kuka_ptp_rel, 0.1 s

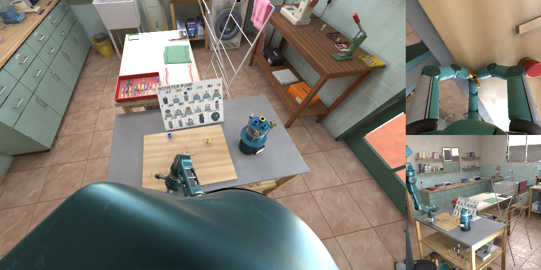R joints -56 7 73 36 -98 64, 194 283 9, 0 0 -100, 99 -15 0, 13, tips 0 -14 135, 13 8 136, -12 7 135. Torso joints 798. Base. Head 34 57. Camera 87 39 899, 45 31 -84, 56 -83 0

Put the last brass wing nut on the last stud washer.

PTP_REL {A1 0.27, A2 -0.38, A3 1.92, A4 0.19, A5 -1.06, A6 1.07}
GRIP(0.0)
